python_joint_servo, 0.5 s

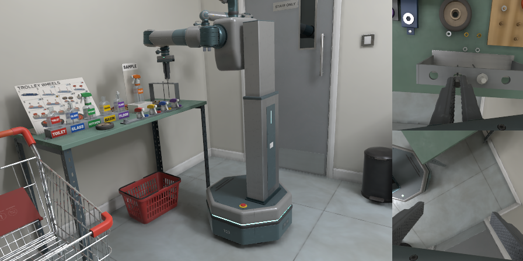R joints 123 57 -102 113 -68 97 3, 512 -330 1216, 0 0 -100, 79 -61 0, 125. L joints 94 8 -96 73 -85 86 -12, 679 -23 1034, 0 1 -100, 97 23 1, 11. Torso joints 773. Base. Camera -933 1627 1222, 62 -74 -26, -78 -62 -8
right.servo_j([2.143, 1.002, -1.787, 1.973, -1.190, 1.697, 0.046])
right.gripper.move(0.125)
left.servo_j([1.644, 0.140, -1.678, 1.272, -1.483, 1.499, -0.209])
left.gripper.move(0.011)
torso.move(0.773)
base.move(0.000, 0.000, 0.000)

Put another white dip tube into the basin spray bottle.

left.servo_j([1.805, 0.143, -1.588, 1.239, -1.366, 1.661, -0.232])
left.gripper.move(0.007)
